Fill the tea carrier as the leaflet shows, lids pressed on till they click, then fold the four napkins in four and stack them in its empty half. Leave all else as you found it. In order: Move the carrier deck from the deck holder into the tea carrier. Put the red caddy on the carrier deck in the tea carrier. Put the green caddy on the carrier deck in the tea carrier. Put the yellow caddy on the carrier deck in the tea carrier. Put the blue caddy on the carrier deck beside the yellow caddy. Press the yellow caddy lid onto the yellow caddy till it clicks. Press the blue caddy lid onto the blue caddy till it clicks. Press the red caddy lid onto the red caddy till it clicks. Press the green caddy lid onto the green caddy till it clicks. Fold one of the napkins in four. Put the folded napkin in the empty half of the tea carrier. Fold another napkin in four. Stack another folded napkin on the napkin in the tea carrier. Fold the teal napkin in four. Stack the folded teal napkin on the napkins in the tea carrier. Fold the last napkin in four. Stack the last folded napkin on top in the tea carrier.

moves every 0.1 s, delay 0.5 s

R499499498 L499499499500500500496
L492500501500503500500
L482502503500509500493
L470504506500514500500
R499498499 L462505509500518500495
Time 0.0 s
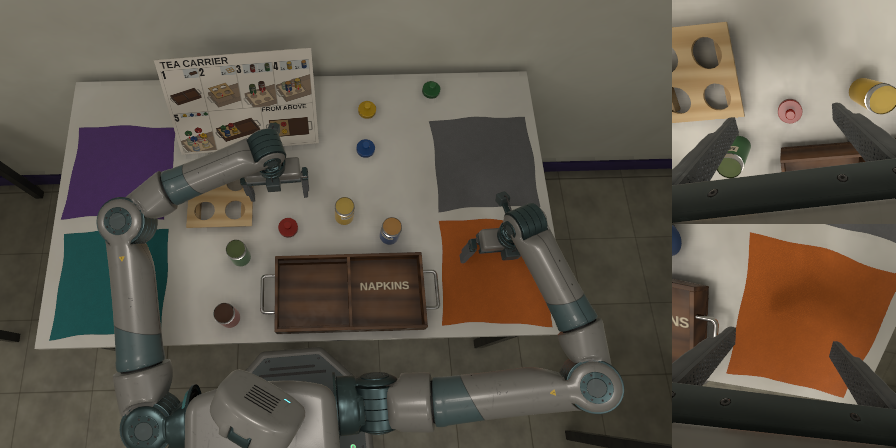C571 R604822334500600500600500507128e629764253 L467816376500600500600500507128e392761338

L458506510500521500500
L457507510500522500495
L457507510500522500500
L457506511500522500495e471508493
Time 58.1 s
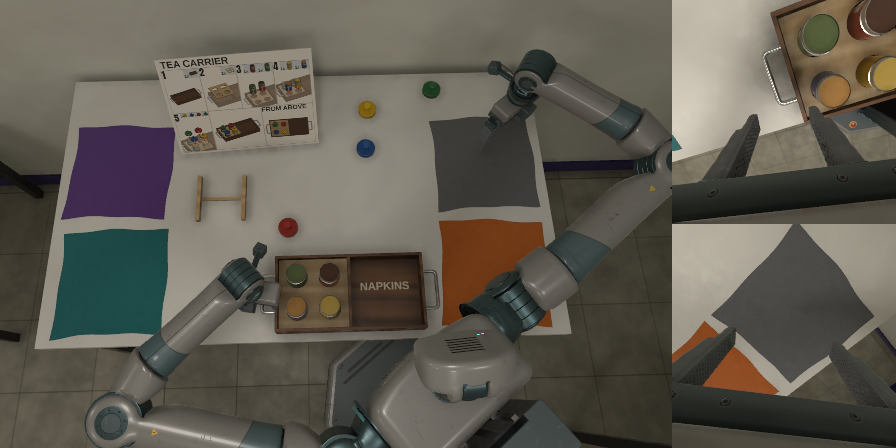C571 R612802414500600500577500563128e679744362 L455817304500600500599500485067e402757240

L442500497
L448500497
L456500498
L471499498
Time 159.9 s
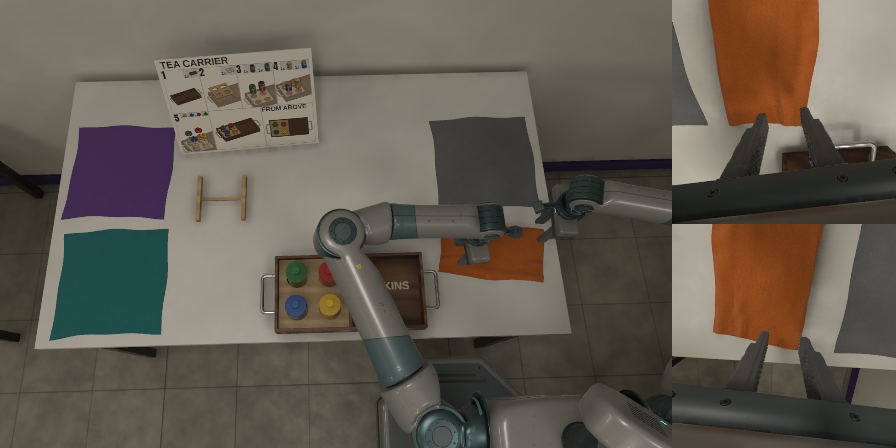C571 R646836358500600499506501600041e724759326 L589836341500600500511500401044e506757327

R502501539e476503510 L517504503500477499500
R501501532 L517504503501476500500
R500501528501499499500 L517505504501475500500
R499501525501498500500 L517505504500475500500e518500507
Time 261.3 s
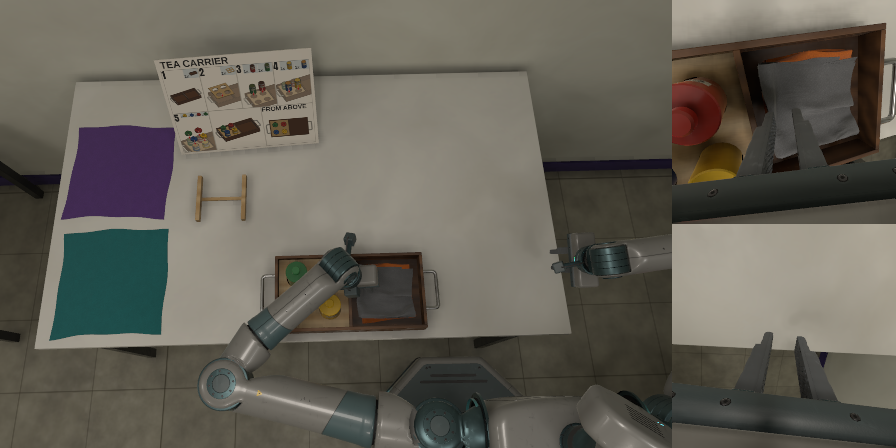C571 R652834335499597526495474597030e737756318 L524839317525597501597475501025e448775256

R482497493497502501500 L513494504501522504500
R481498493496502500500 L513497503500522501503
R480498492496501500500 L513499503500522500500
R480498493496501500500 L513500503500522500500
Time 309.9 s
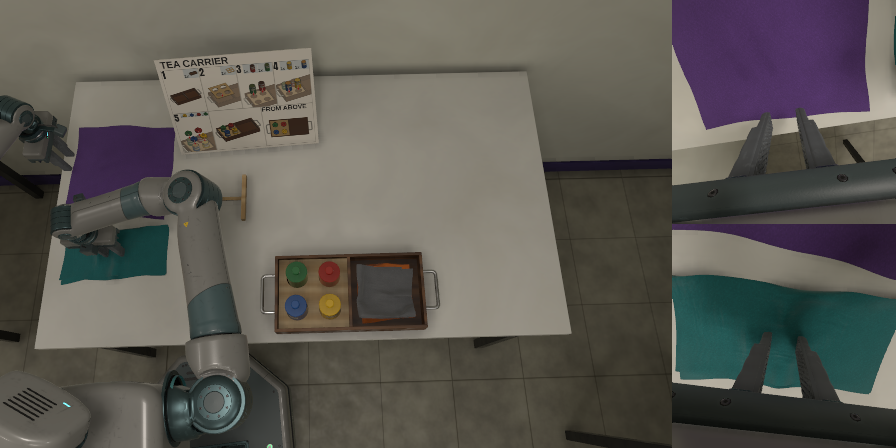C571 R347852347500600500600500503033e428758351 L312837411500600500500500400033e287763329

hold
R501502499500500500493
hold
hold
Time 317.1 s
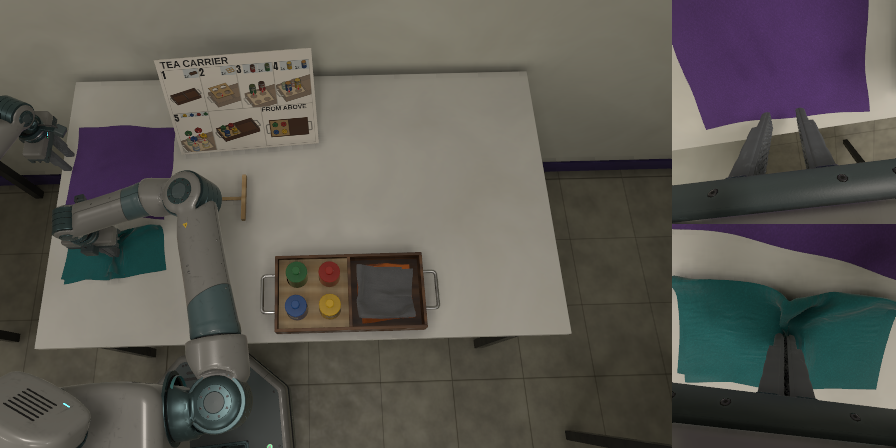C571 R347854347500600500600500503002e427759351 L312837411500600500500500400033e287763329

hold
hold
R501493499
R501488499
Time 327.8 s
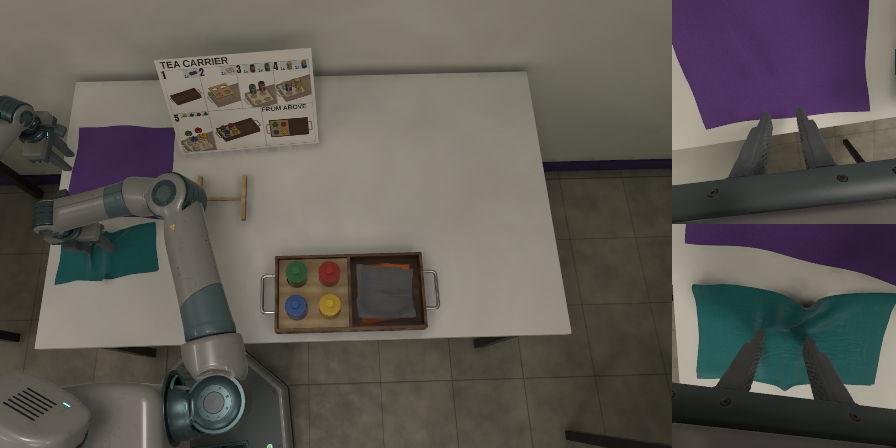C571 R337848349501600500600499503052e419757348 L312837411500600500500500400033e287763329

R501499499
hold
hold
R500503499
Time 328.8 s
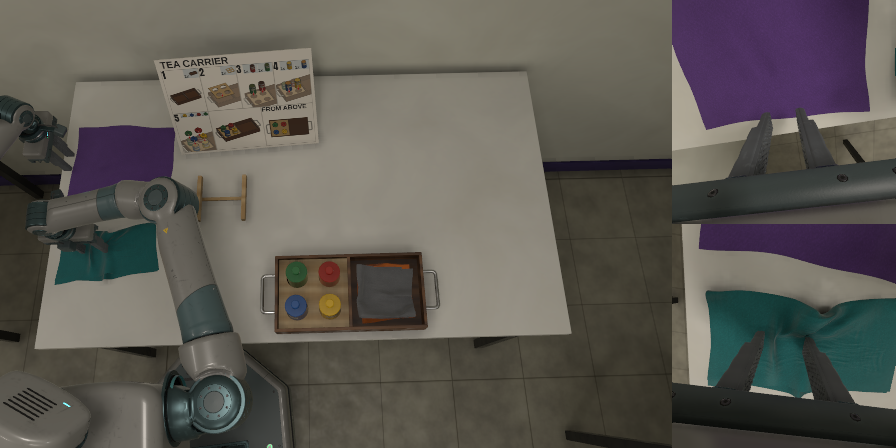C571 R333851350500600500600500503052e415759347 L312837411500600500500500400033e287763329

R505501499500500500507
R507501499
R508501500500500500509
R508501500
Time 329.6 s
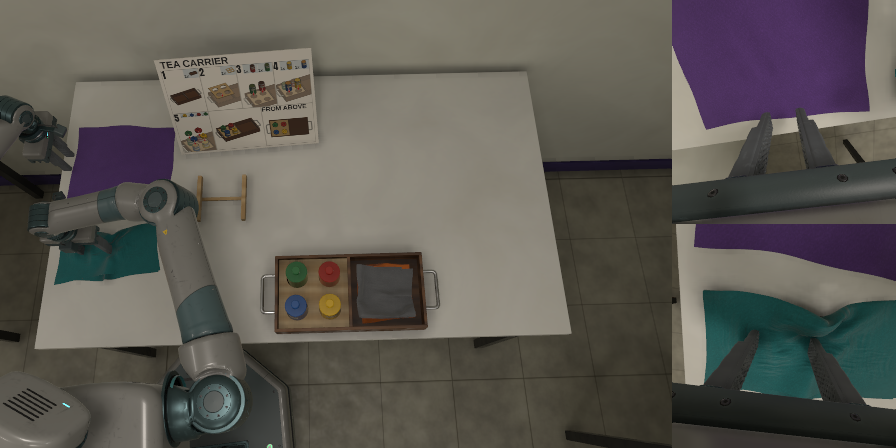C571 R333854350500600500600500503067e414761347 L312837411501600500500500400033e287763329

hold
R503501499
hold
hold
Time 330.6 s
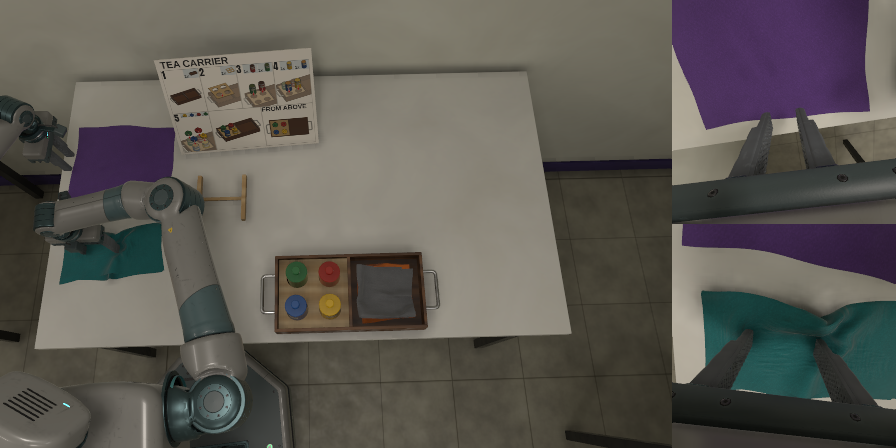C571 R336854350500600500600500503083e417761348 L312837411500600500500500400033e287763329

R527491494e523491506
R526493494
R518495495
hold
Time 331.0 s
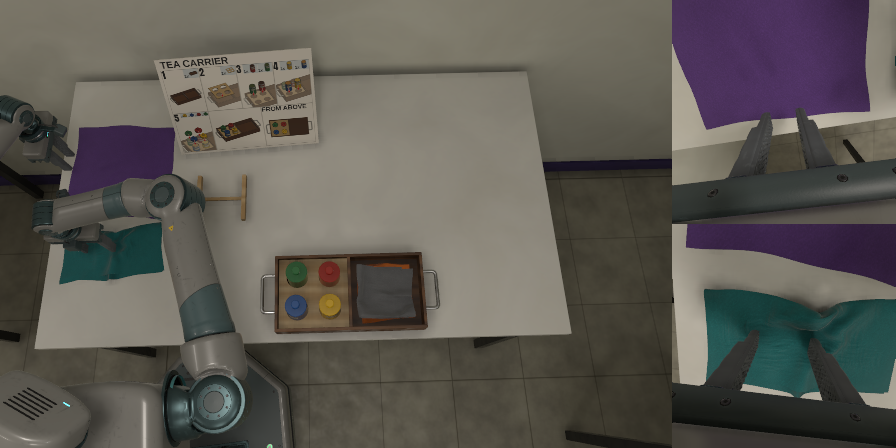C571 R337850350500600500600500503065e419757349 L312837411501600500500500400033e287763329

hold
hold
R502499499
hold
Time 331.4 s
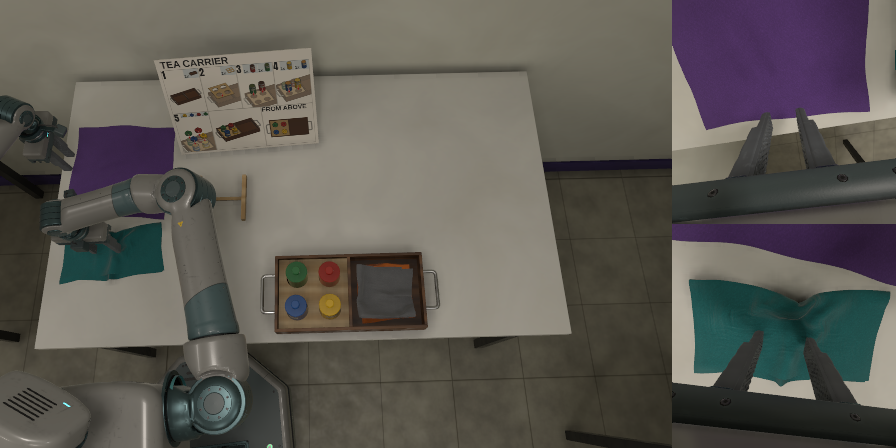C571 R345846348500600500600500503055e426754350 L313837411500600500500500400033e287763329

R503499499500500500494
R510499501
R519500503500500500493
R529501506
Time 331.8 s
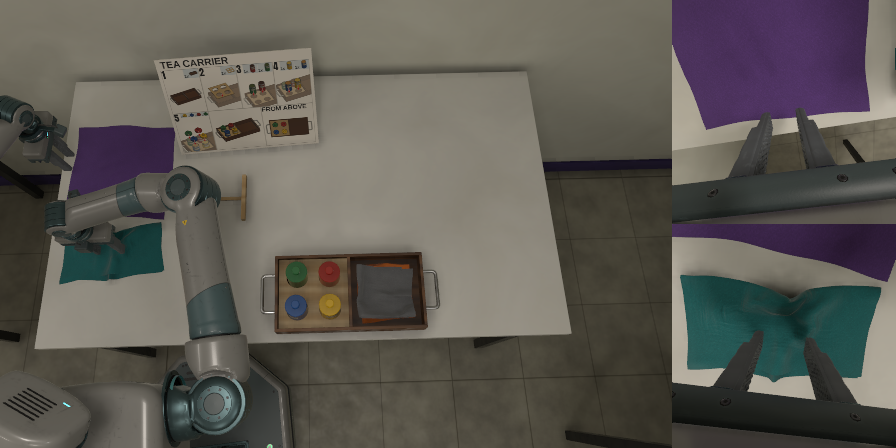C571 R347846347500600500600500503055e428753351 L312837411501600500500500400033e287763329

R535501507500500501493
R538501508
R539501508500500500495
R536504507
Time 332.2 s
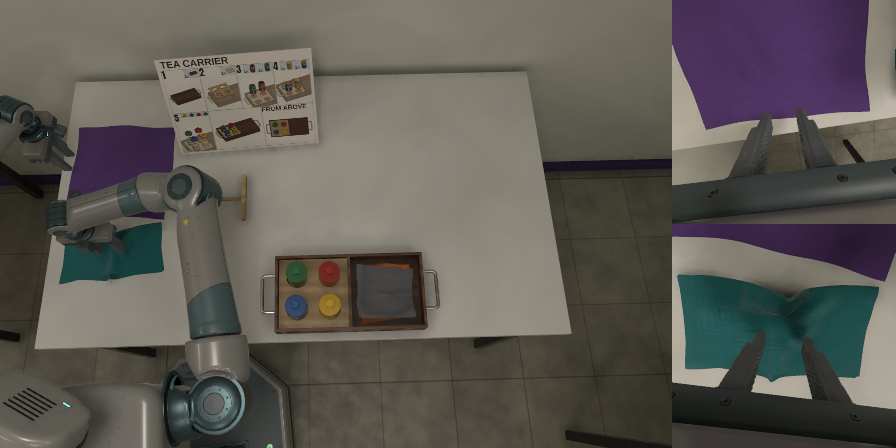C571 R349846348501600500600499503042e429753351 L312837411501600500500500400033e287763329

R532508506e526501501
R523512503e518506501
R515515502e510510501
R508516500e505513501
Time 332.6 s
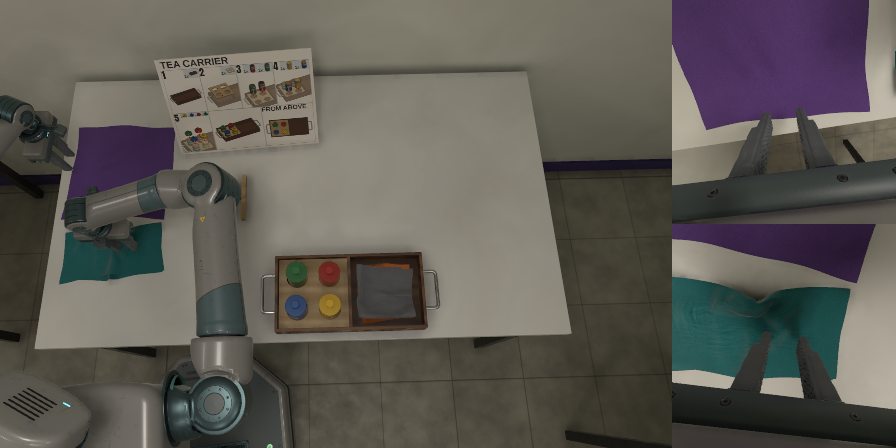C571 R359846350500600500600500503030e439753352 L313837411500600500500500400033e287763329

R505517499e500512501
R503512499
hold
hold
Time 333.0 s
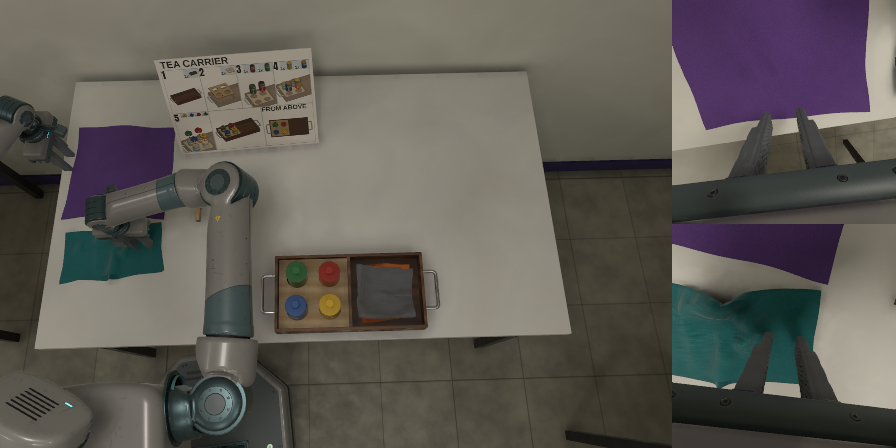C571 R369849352500600500600500503030e448753353 L312837411500600500500500400033e287764329

hold
hold
R505501499
R510501500
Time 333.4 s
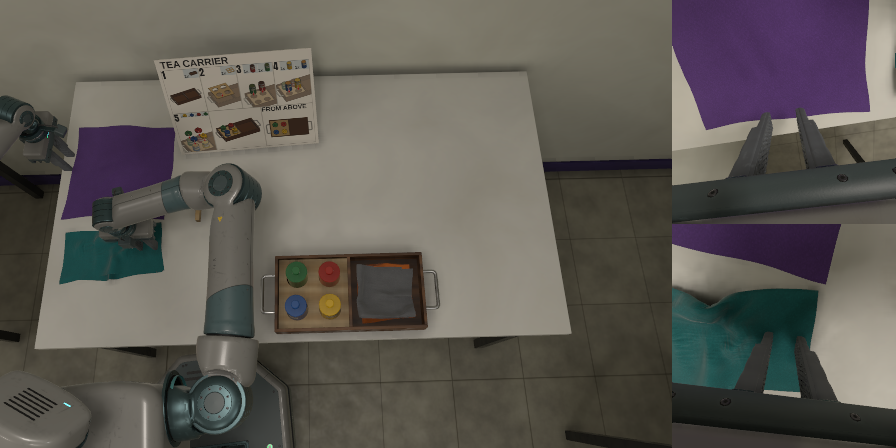C571 R370854352500600500600500503030e449756353 L312837411500600500500500400033e287763329

R514501500
R516501500
R517501500
R517501500
R516501500
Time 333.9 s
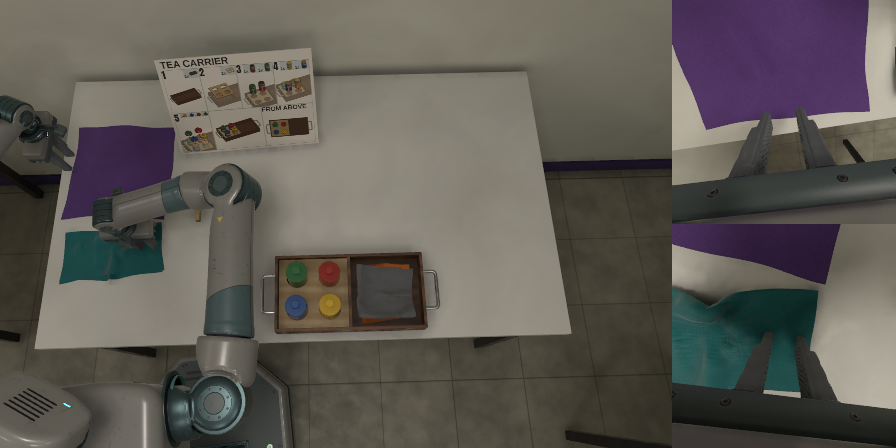C571 R370854352500600500600500503030e449756353 L312837411500600500500500400033e287763329

R516501501
R512501500
hold
hold
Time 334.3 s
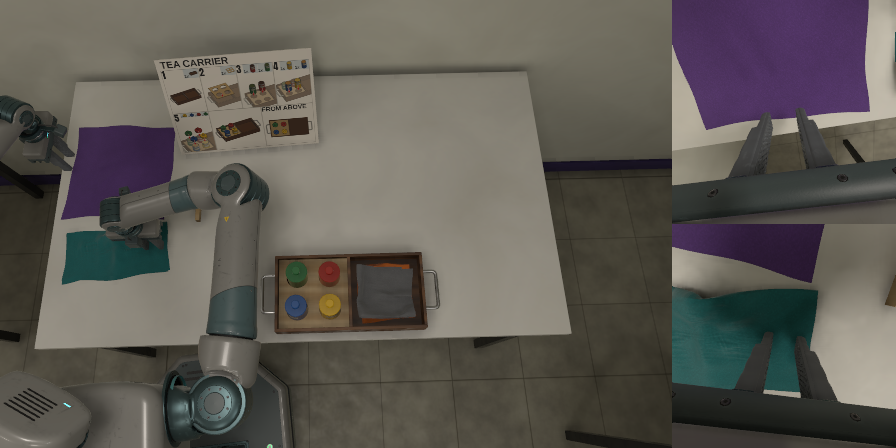C571 R375854353500600500600500503030e454756353 L312837411500600500500500400033e287763329

hold
hold
R502495499
R501489499
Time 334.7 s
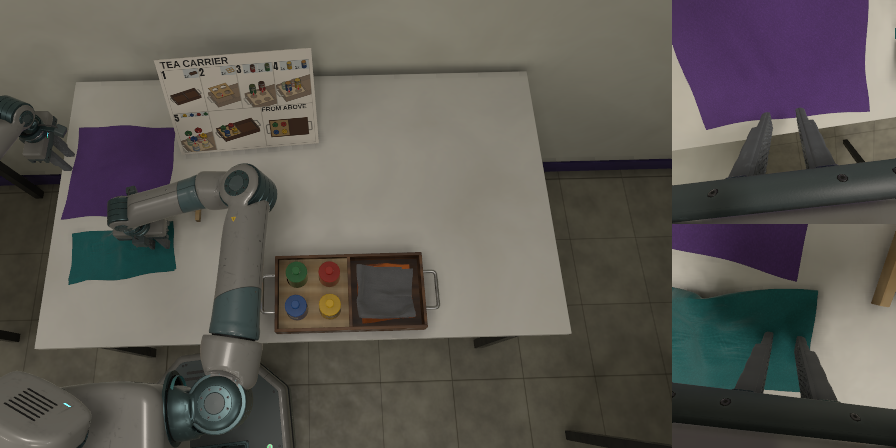C571 R379854353500600500600500503030e458756353 L313837411500600500500500400033e287763329

R497482498
R490478497500500500508
R479481495e480491501
R468487493500500500505e470495501
R461493491e461498500
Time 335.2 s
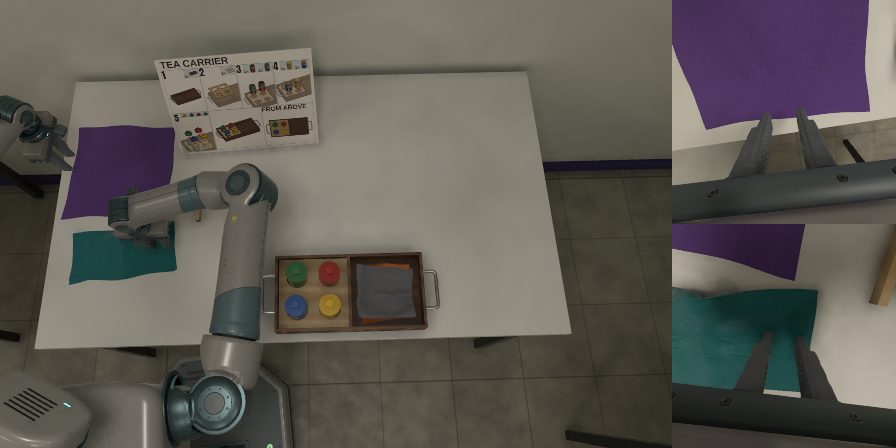C571 R379853353501600500600499503030e458756353 L312837411500600500500500400033e287763329

R457496491500500500506
R456496491
R457496491500500501505
R461497491
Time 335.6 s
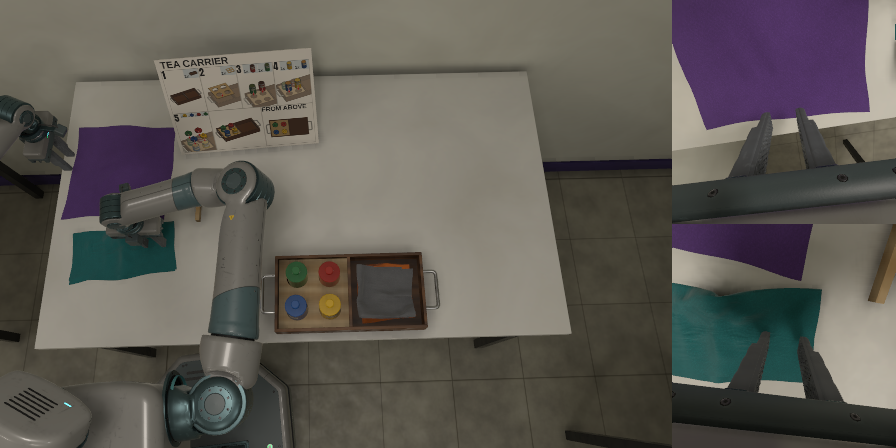C571 R376848352500600500600500503044e457752353 L313836411500600500500500400033e287763329

R467498491
R478498494
hold
hold
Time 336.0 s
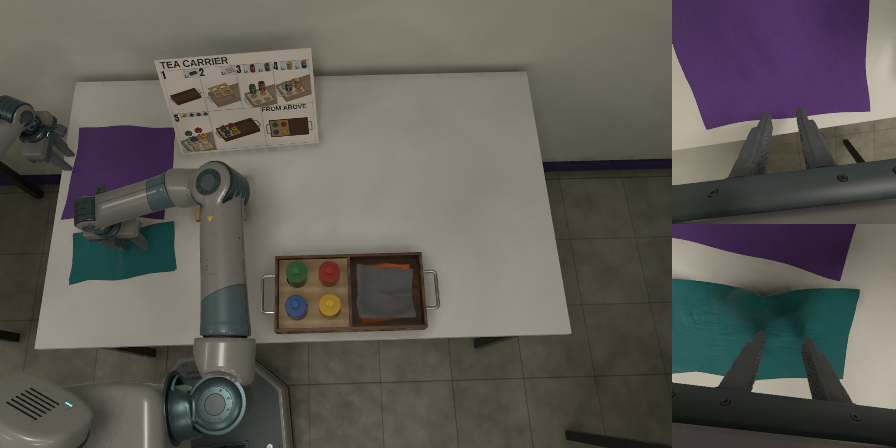C571 R362846350501600500600499503055e444752353 L312837411500600500500500400033e287764329

R500499499
hold
hold
R503507498500498500497
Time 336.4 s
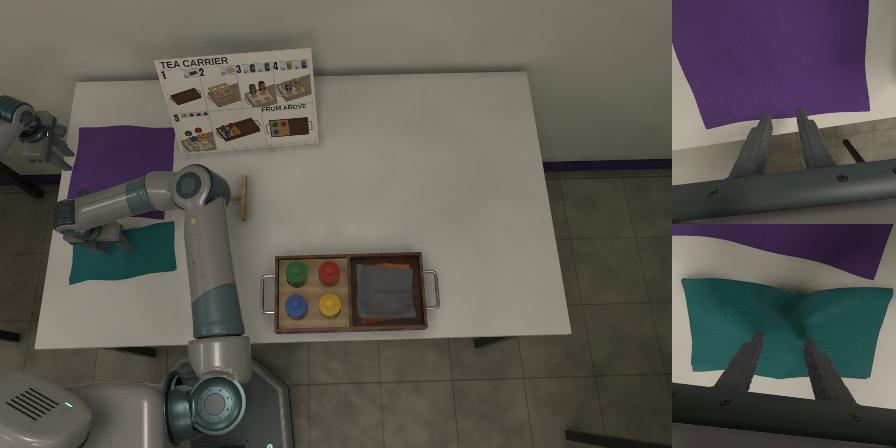C571 R352846348500600500600500503054e433753352 L312837411501600500500500400033e287764329

R506514497500496500500
R507519497500496500500
R506518498500496500500
R504515498
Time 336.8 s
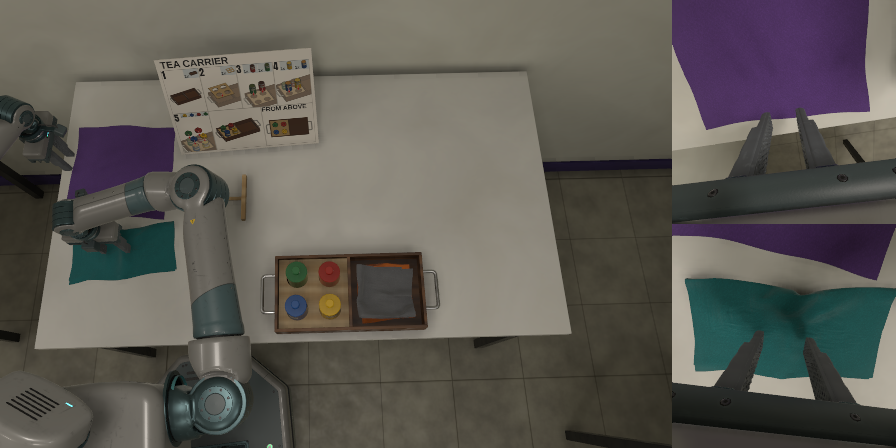C571 R351846348500600500600500503054e432753352 L312837411500600500500500400033e287764329

R502513499
hold
R501504499
hold
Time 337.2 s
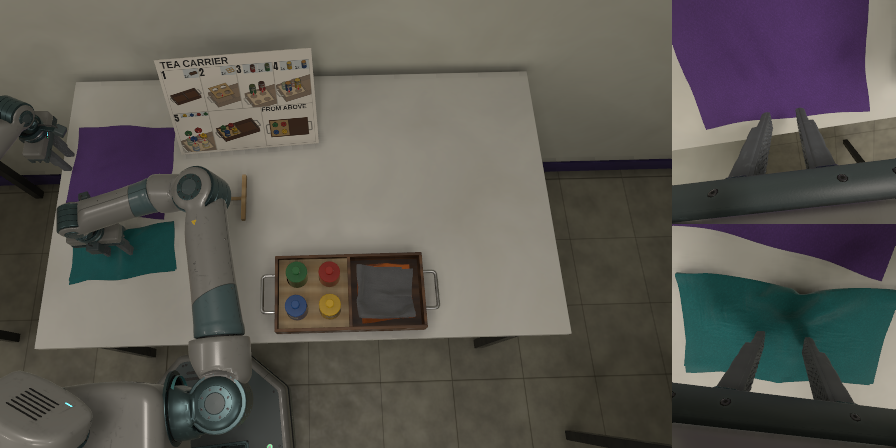C571 R352850347500600499600500507051e433756352 L312837411500600500500500400033e287764329

hold
R501501499500500500493
hold
hold
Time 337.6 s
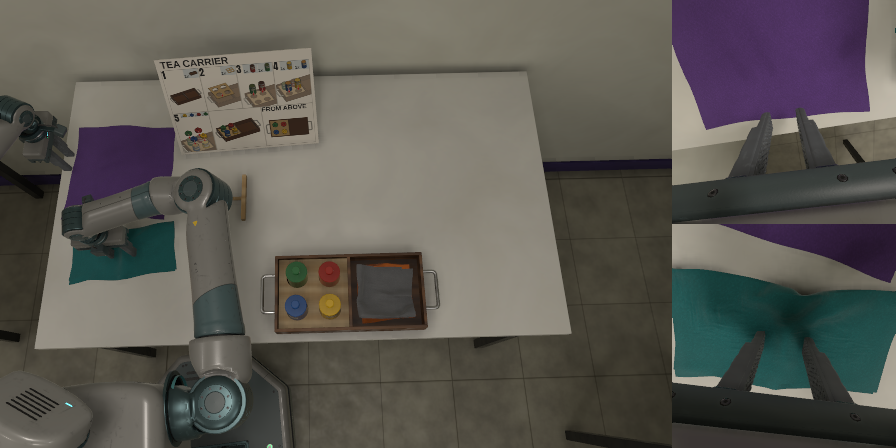C571 R353854347500600500600500509051e433759352 L312836411500600500500500400033e287764329

hold
R501502499500500500493
hold
R502501499500501500494
hold
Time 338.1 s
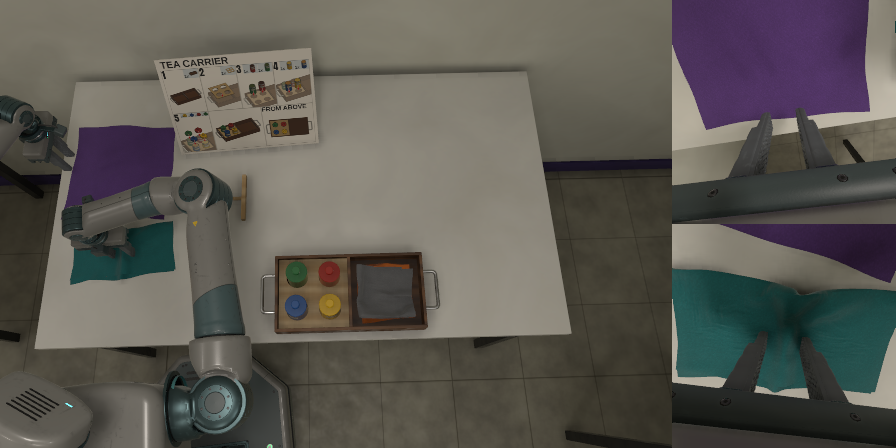C571 R353854347500600500600500509045e433759352 L312837411500600500500500400033e287764329

hold
hold
R501502499500500500493
hold
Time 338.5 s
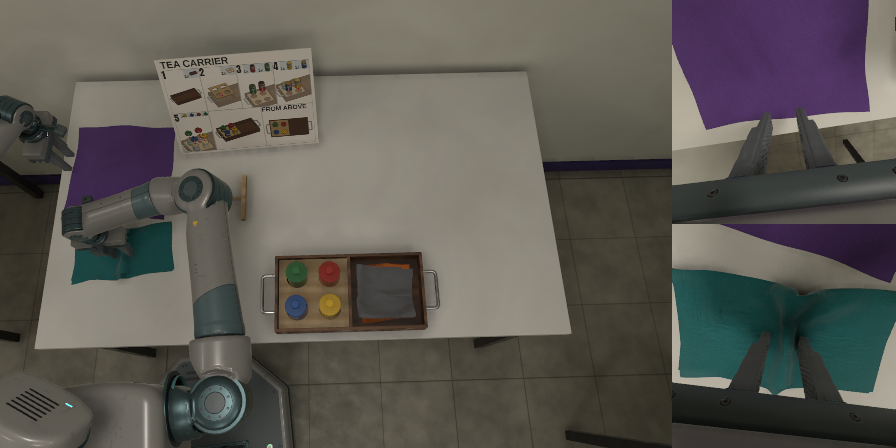C571 R353854347500600500600500509032e433759352 L312837411500600500500500400033e287764329

R501501499500500500494
hold
R502502499500500500493
hold
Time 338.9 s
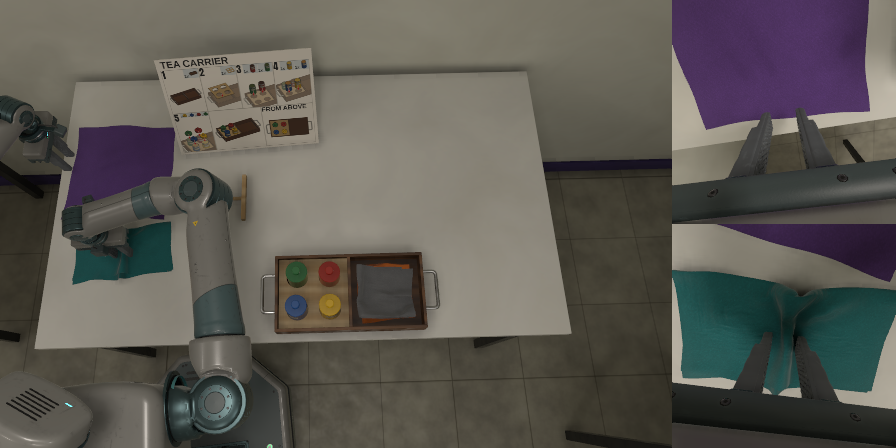C571 R353854347500600500600500508025e433759352 L312837411500600500500500400033e287764329

R502502500500500500495
hold
R502502500500500500495
R502502499500500500495
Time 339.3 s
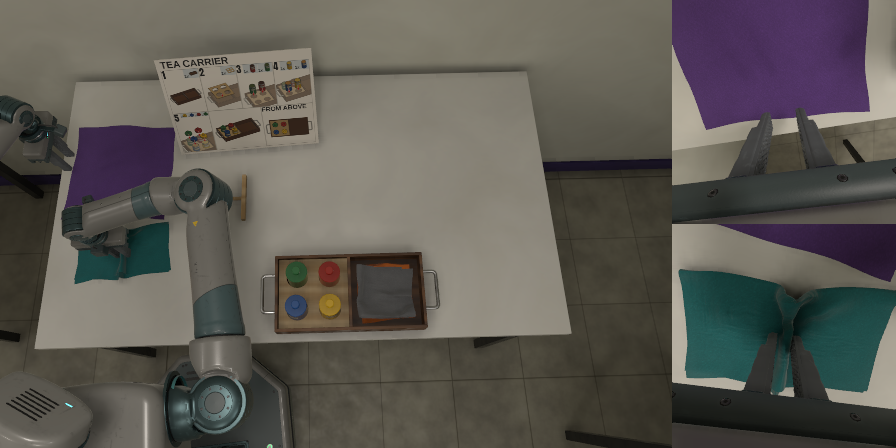C571 R353854347500600500600500508013e433759352 L312837411500600500500500400033e287764329

hold
hold
hold
hold
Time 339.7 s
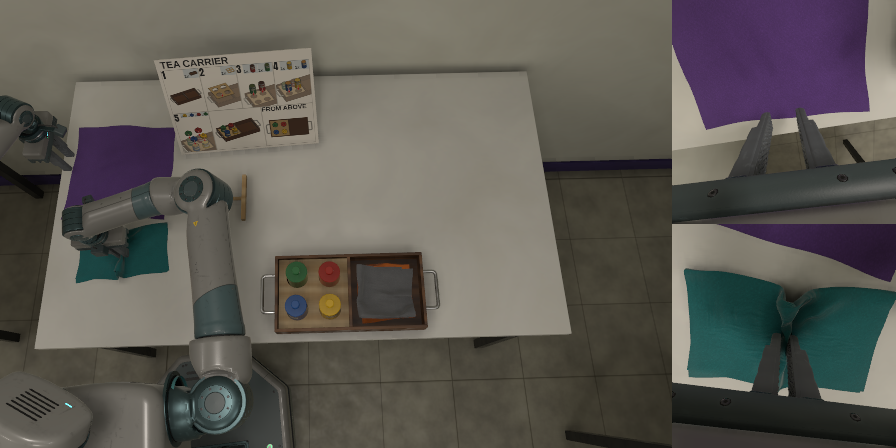C571 R353854347500600500600500508003e433759352 L312836411500600500500500400033e287764329

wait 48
R502494499
R502486499
R501478500
R501472499e502482500
R501468499
R501465499
R502462500
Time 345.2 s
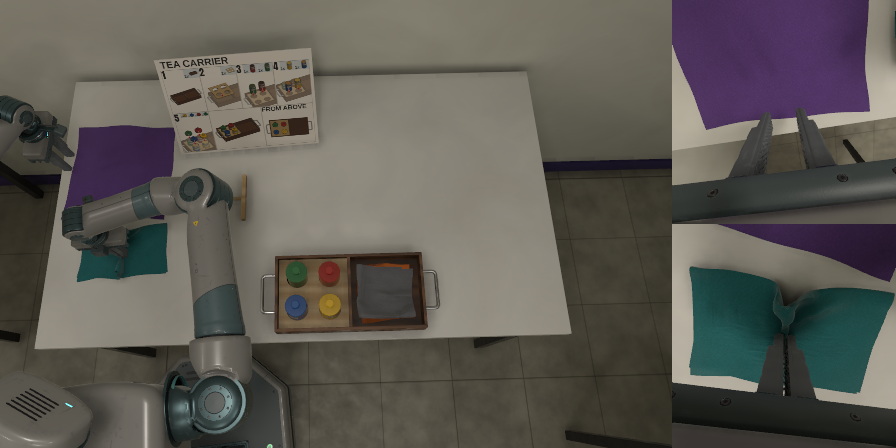C571 R353853347500600500600500508003e433759352 L312837411500600500500500400033e287764329

R502460500
R502457500500501500500
R502457500e503474497
R502456500
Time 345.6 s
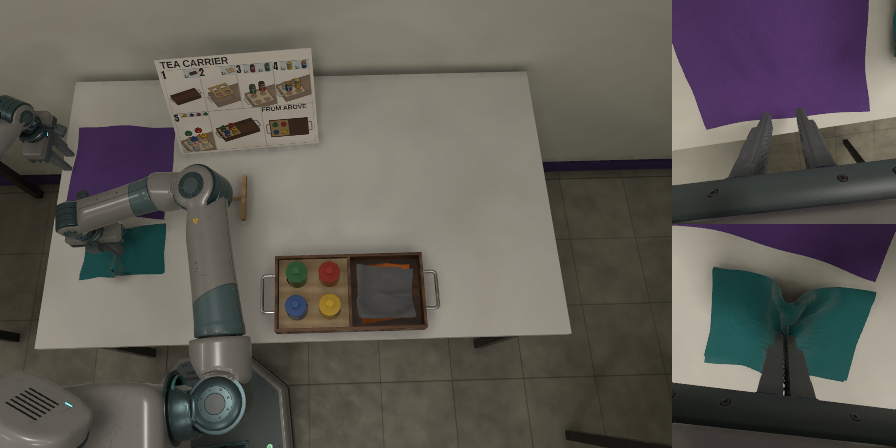C571 R353845347500600500600500508003e434754352 L312836411501600500500500400033e287764329

R502456500500501499500
R502455500
R502456500500501500500
R502458500
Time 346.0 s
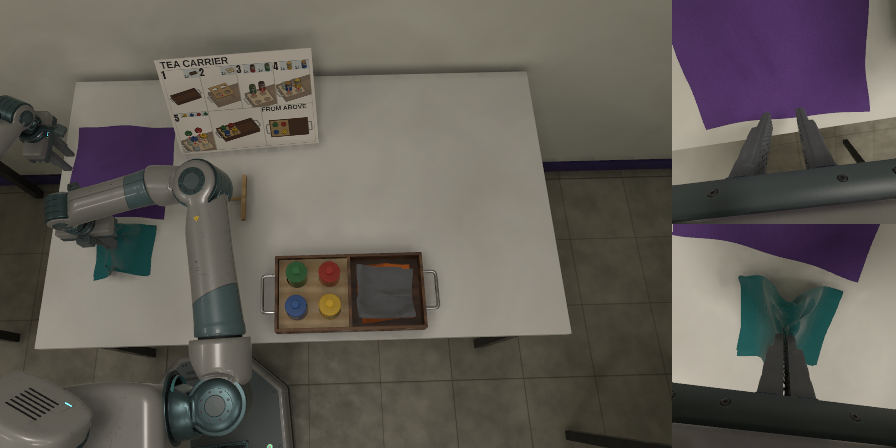C571 R353832348500600500600500507003e436746352 L312837411500600500500500400033e287764329

R502462500500501500500
R502473500
R502485500
hold
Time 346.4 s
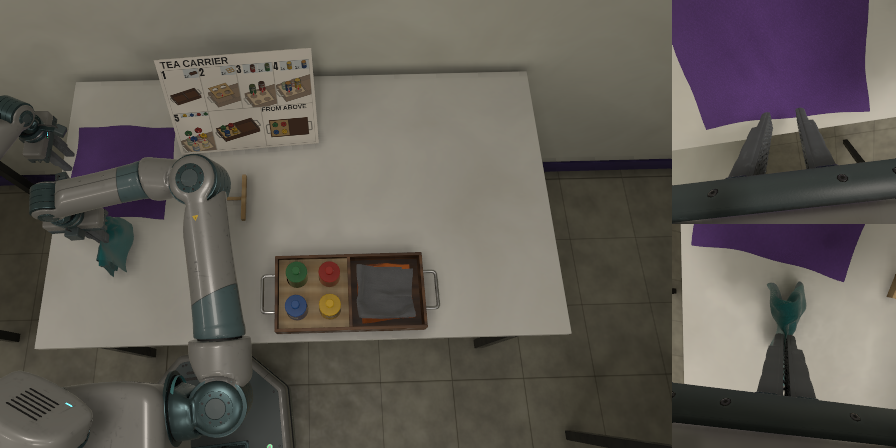C571 R353818348500600500600500506003e437737350 L312837411501600500500500400033e287764329

hold
hold
hold
hold
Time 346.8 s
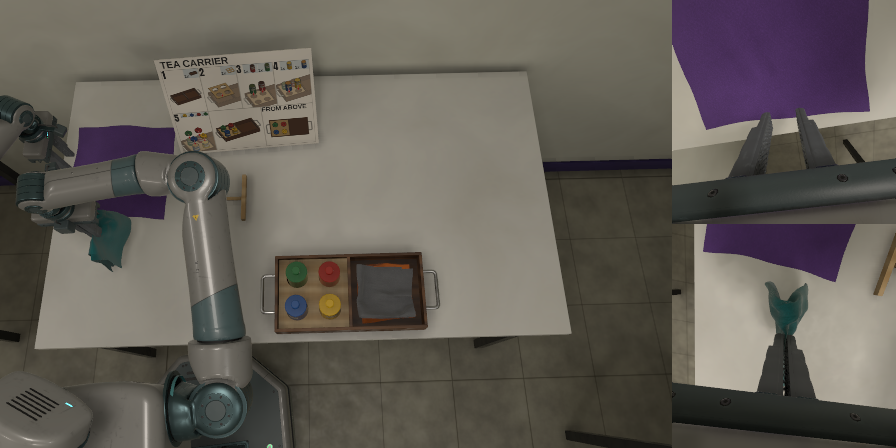C571 R354807348500600500600500506003e438731349 L312836411500600500500500400033e287764329

hold
hold
hold
hold
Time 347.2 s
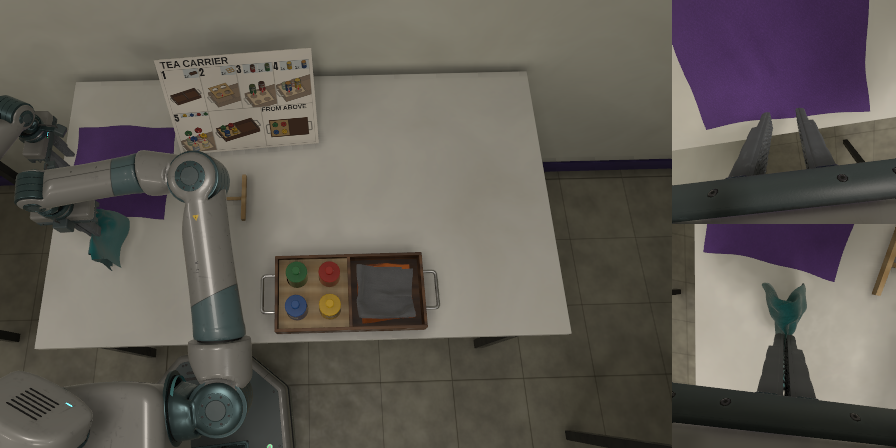C571 R354807348500600500600500505003e438730349 L312837411500600500500500400033e287764329

hold
hold
hold
hold
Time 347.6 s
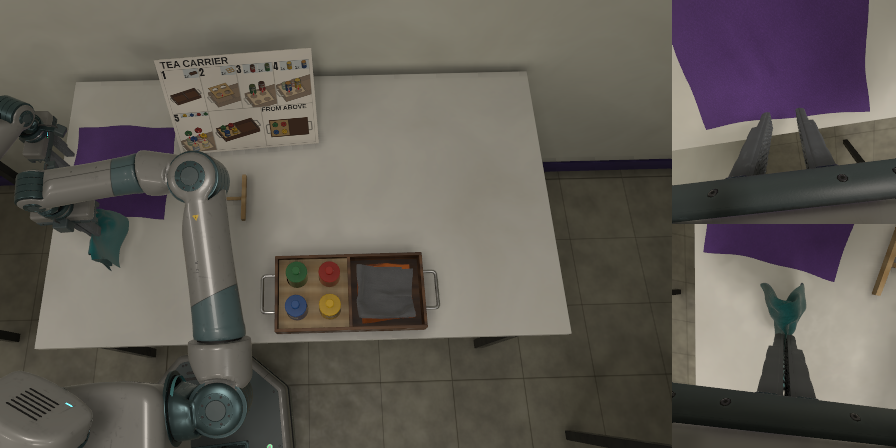C571 R354807348500600500600500505003e438730349 L312837411500600500500500400033e287764329

R511498501
R523498504e522499502
R539498507e537498502
R551498509e548498501
R561498512500501500500
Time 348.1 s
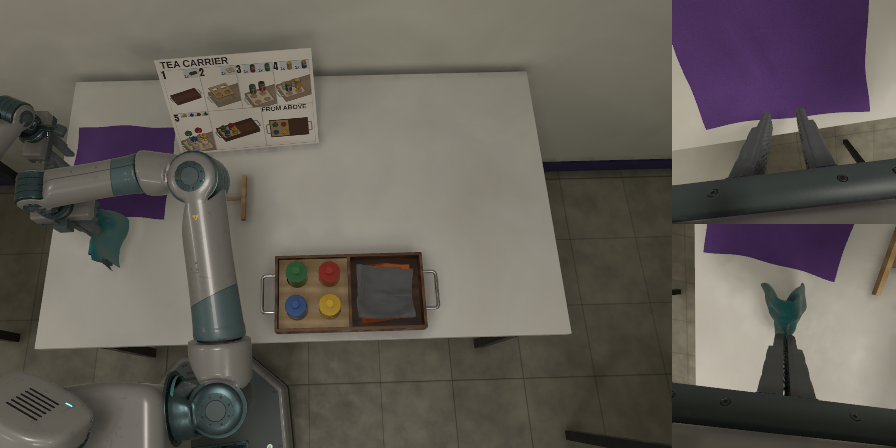C571 R354807348500600500600500505003e438730349 L312837411500600500500500400033e287764329

R566498513
R570498514
R571498513
R571498513500501500500e567504487
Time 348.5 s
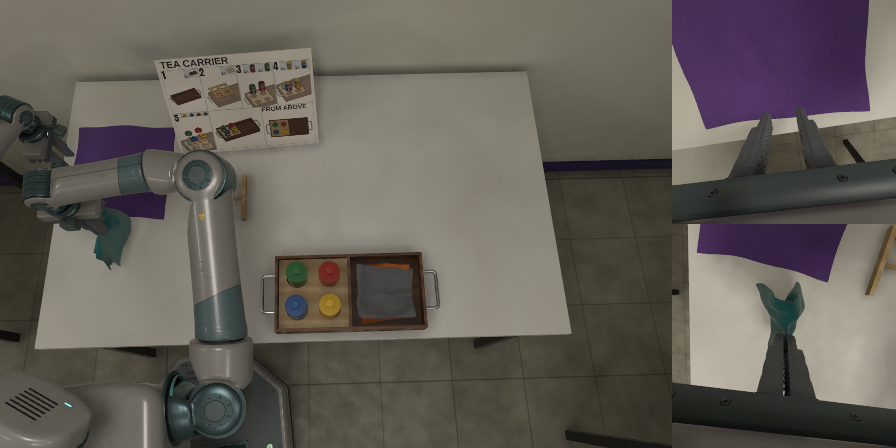C571 R359806349500600500600500506003e444729349 L312837411501600500500500400033e287764329

R571498513
R571498514
R571498514500501499500
R571498514
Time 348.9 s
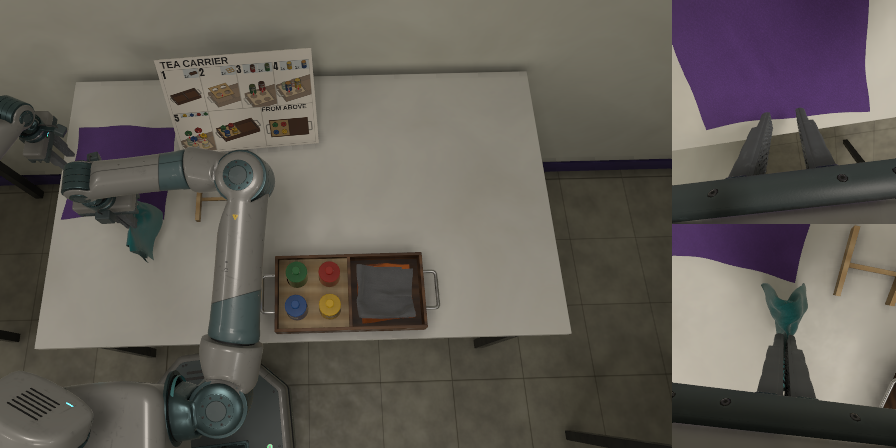C571 R379806354500600500600500505003e464729348 L313837411500600500500500400033e287764329

R571498513e555508474
R571498512e554508471
R571498510500501499500e552508469
R571498509e550510467
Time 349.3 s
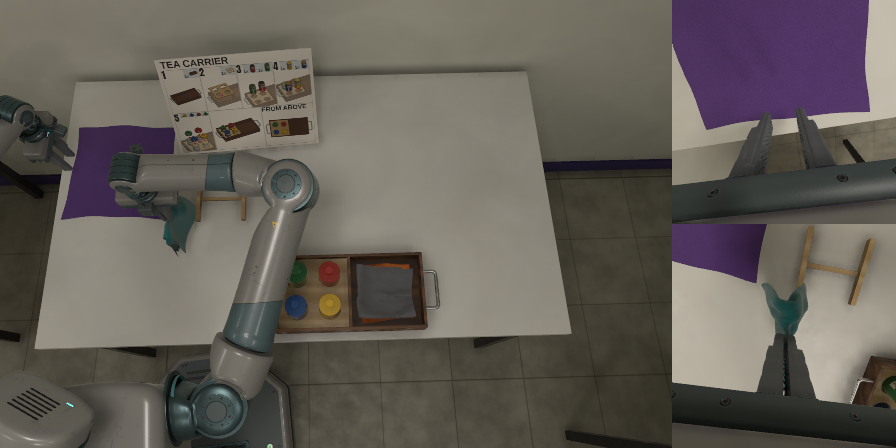C571 R402806358499600500600501504003e486731343 L313836411500600500500500400033e286764329

R571498508e547511466
R572498507e544512465
R572498506e541511464
R572499505
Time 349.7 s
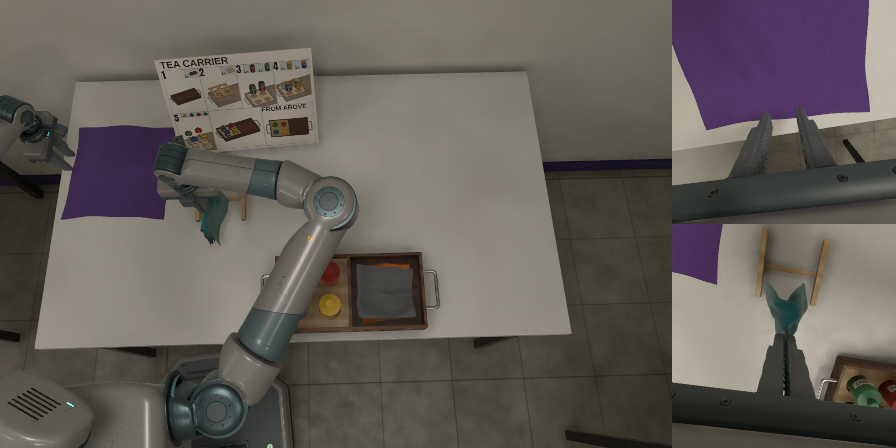C571 R425805363500600500600500503003e505734335 L313837411500600500500500400033e287764329

R571499504
R571499503
R571498503
R571499502
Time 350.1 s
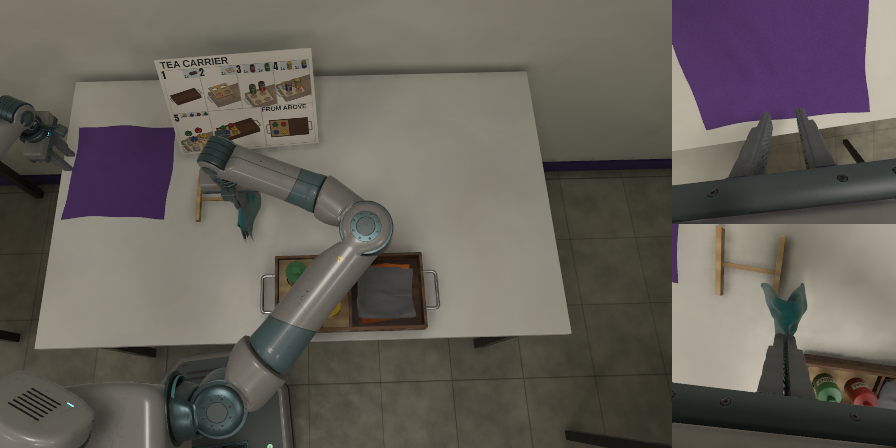C571 R448805366500600500600500503003e521737323 L313837411500600500500500400033e287764329

R571499501e523509467
R570499499
R569499497
R568499494
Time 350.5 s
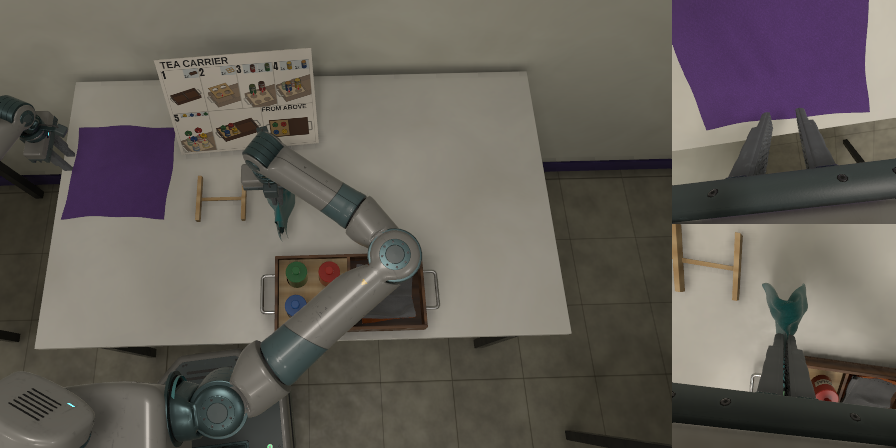C571 R471805368500600500600500503003e534741310 L313836411500600500500500400033e287764329

R568499492
R566499489
R565499487
R563499484
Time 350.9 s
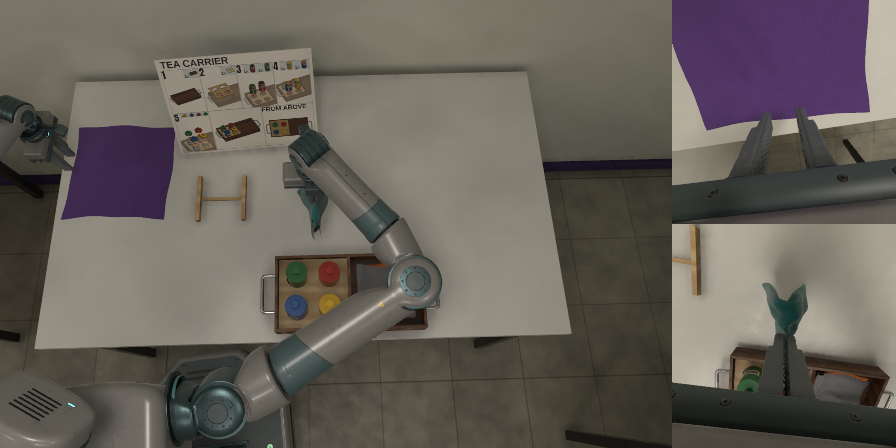C571 R494805369500600500600500503003e542745298 L313836411500600500500500400033e287764329

R561499481
R559499479
R558500477
R557500475
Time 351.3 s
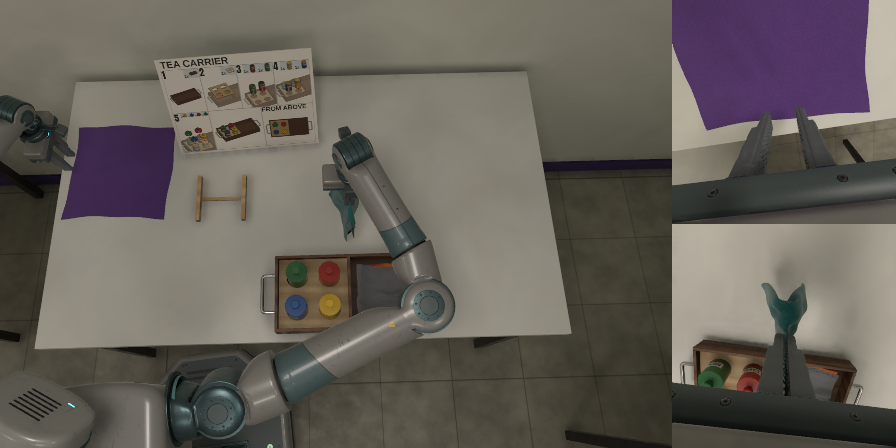C571 R516805367500600500600500503003e548749288 L313836411500600500500500400033e287764329

R556500474
R555499474
R554500474
R553500472
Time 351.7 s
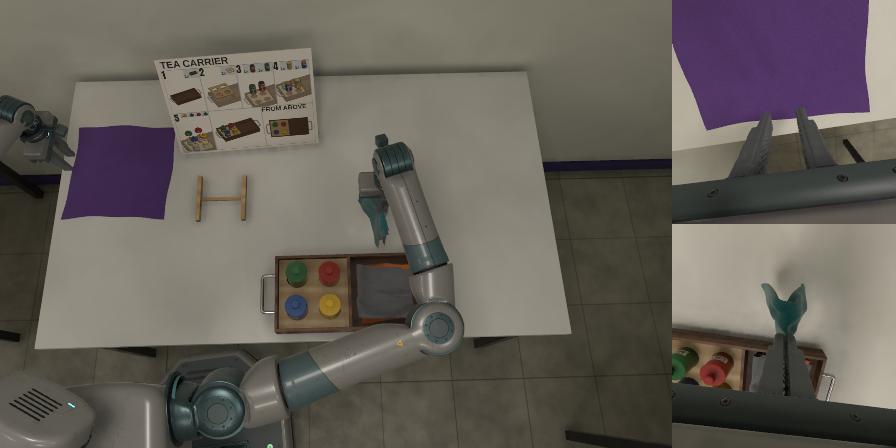C571 R536805362500600500600500503003e552752279 L313836411500600500500500400033e287764329

R550500471
R547500469
R543500467
R539501466
